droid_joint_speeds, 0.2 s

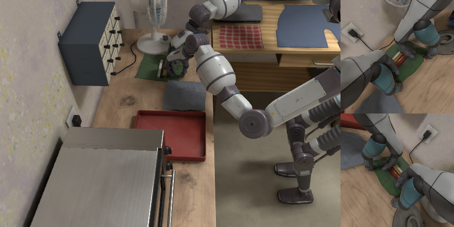R joints 84 56 -67 104 55 -56 28, 762 -249 841, -2 -1 -100, 93 36 -2, 41, tips 21 27 153, 29 88 154, 6 88 154. L joints 74 11 -52 93 24 -83 34, 770 -128 841, -2 2 -100, -93 37 2, 31, tips 21 -32 153, 30 -84 155, 6 -84 155. Torso joints 435. Base. Camera 677 1075 1855, 8 -67 -74, -100 -7 -4

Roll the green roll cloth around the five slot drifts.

[-0.02, -0.01, 0.00, -0.03, -0.01, 0.03, -0.01, 0.65, 0.000, 0.000, 0.000, 0.000, 0.000, 0.000, 0.000, 0.000, 0.000, -0.01, -0.01, 0.01, -0.04, 0.03, 0.02, -0.01, 0.74, 0.000, 0.000, 0.000, 0.000, 0.000, 0.000, 0.000, 0.000, 0.000, 0.000, 0.000, 0.000, 0.00]
